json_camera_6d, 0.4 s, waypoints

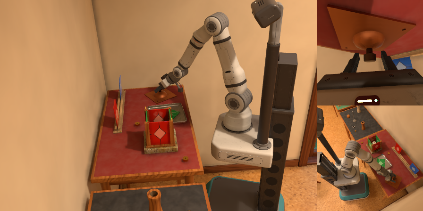R 6 -104 2041, -53 40 75, -61 44 -66, 55. Base. Camera 997, -6 -86 -51
{"arm": {"position": [0.006, -0.104, 2.041], "rotation": [0.596, 0.803, -0.010, -0.606, 0.442, -0.661], "gripper": 0.055}, "base": [0.000, 0.000, 0.000]}

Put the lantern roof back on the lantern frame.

{"arm": {"position": [0.006, -0.105, 2.041], "rotation": [0.595, 0.804, -0.008, -0.606, 0.442, -0.661], "gripper": 0.015}, "base": [0.000, 0.000, 0.000]}
